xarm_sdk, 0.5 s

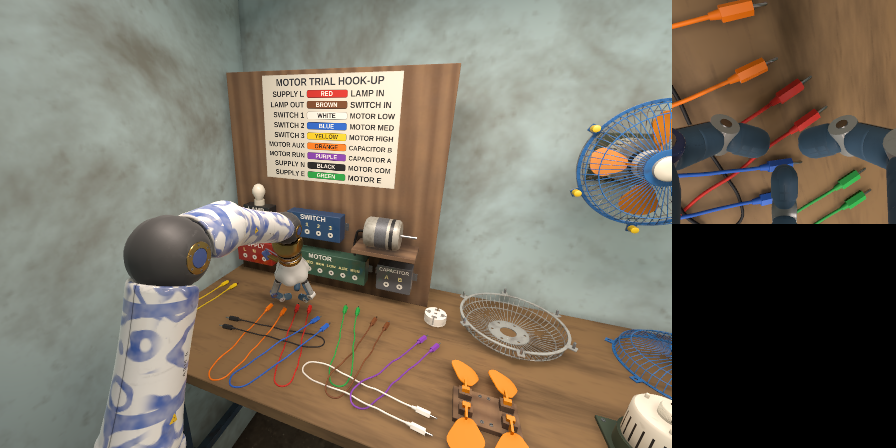R 576 65 75, 34 10 -94, 71 -68 18, 22, tips 0 -19 133, 16 10 133, -16 10 133. Base. Camera -66 -306 547, 88 35 -33, 37 -93 2
arm.set_servo_cartesian([576.4, 64.9, 74.8, 169.0, -17.4, 49.9])
arm.set_gripper_position(131)
arm.move_thumb(0.0, -19.0, 132.6)
arm.move_index(16.2, 9.7, 132.7)
arm.move_middle(-16.2, 9.7, 132.7)
base.move(0.0, 0.0, 0.0)

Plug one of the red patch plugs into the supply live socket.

arm.set_servo_cartesian([582.4, 68.1, 59.4, 168.4, -18.8, 48.6])
arm.move_thumb(0.0, -19.4, 132.6)
arm.move_index(16.4, 10.4, 132.7)
arm.move_middle(-16.4, 10.4, 132.7)
base.move(0.0, -0.1, 0.0)
